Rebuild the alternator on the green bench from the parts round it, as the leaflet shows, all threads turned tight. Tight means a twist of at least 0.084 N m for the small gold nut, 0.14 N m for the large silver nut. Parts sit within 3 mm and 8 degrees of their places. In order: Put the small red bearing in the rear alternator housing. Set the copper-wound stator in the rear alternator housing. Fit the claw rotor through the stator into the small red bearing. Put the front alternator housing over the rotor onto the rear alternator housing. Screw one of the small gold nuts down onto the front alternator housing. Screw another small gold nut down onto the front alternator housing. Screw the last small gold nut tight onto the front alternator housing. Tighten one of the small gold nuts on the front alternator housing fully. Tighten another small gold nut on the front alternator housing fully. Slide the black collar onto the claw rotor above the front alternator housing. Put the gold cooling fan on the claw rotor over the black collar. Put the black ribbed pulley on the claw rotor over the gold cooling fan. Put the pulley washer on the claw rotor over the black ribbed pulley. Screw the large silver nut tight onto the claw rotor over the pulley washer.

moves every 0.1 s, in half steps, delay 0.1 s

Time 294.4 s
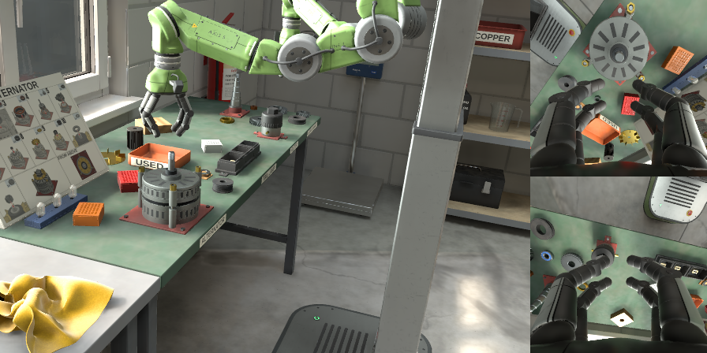C521 R521594744500600500493500400023t518481646i518520647m482519646r482481647e566555687 L444604589499600500410499456038t519527646i518473646m482473647r482527647e520553579

B544467499
B548465498
B550462499
B553460499
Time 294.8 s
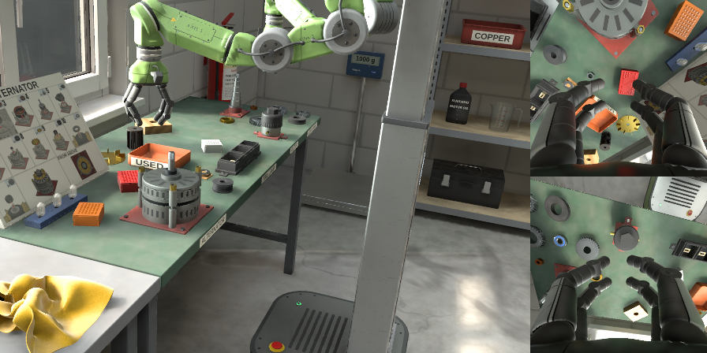C521 R506594766500600500492500400023t518481646i518520647m482519646r482481647e551555708 L429604611499600500410499457038t519527646i518473646m482473647r482527647e505553601

B554459499
B554460498
L502498500 B553461498
B551462499
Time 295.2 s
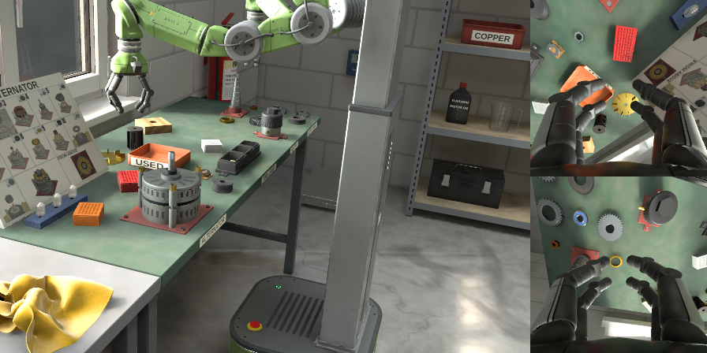C521 R490595791501600500492500400023t518481646i518520647m482519646r482481647e535555733 L411604637499600500410499457038t519527646i518473646m482473647r482527647e487553625

B548464499
B543468499
B537472499
B532476499
